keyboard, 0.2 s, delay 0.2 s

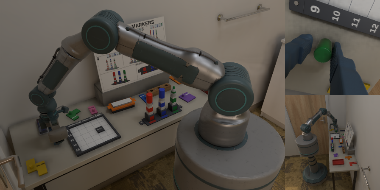R -386 762 764, 0 100 0, 53 1 -85, 38. Base. Camera 784, -1 57 82, 100 2 0

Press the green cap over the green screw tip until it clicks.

> f1 s1 x23
